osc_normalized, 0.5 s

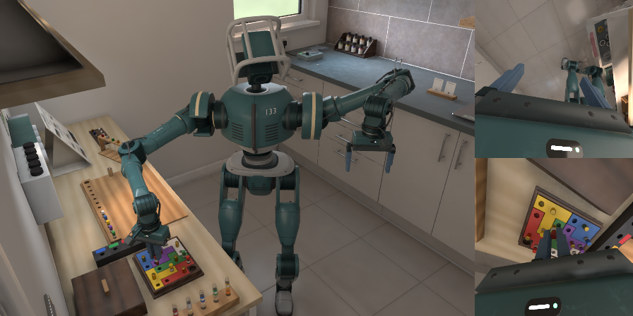R 544 -292 111, 0 -1 -100, -18 -98 1, 12. L 345 380 355, 0 0 -100, 0 -100 0, 110. Base. Camera 1408 141 1013, -85 -14 -51, -14 99 -4

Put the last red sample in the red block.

[0.158, 0.180, -0.197, 0.000, 0.000, 0.000, 0.86, 0.000, 0.000, 0.000, 0.000, 0.000, 0.000, -1.00, 0.000, 0.000, 0.000]
